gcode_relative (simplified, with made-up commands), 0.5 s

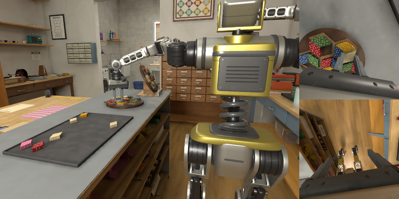R 394 -89 295, 0 0 -100, 0 -100 0, 110. L 248 606 49, 0 0 -100, -60 80 0, 29. Base. Camera -755 106 313, 93 28 -24, 29 -96 -1

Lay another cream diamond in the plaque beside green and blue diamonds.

T2 G91 G1 X0.3 Y0.0 Z-3.0 A0.0 B0.0 C0.0 S44.0
